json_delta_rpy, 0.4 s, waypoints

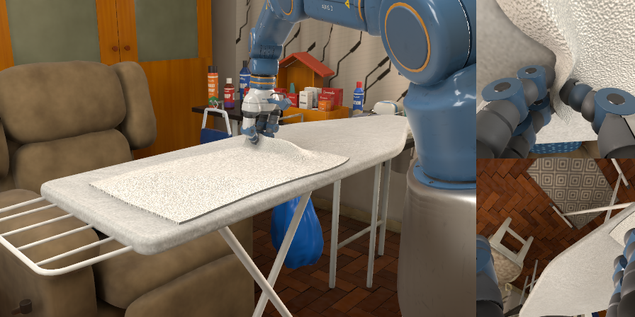R 439 3 1092, 0 0 -100, 0 100 0, 115, tips 0 -72 116, 15 70 117, -15 70 117. L 632 353 912, 1 6 -100, -71 70 3, 1, tips 0 15 114, 16 -9 118, -15 -8 118. Camera -496 401 1179, 96 0 -28, 0 -100 -1

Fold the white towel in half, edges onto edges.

{"right": {"position": {"x": -0.4, "y": -0.1, "z": 0.1}}, "left": {"position": {"x": -22.5, "y": 24.1, "z": 58.4}, "rotation": {"roll": -0.6, "pitch": 0.3, "yaw": -0.1}, "thumb": {"thumb_x": 0.0, "thumb_y": -2.9, "thumb_z": -1.9}, "index": {"index_x": -0.2, "index_y": 3.7, "index_z": -2.1}, "middle": {"middle_x": 0.0, "middle_y": 1.9, "middle_z": -0.9}}}
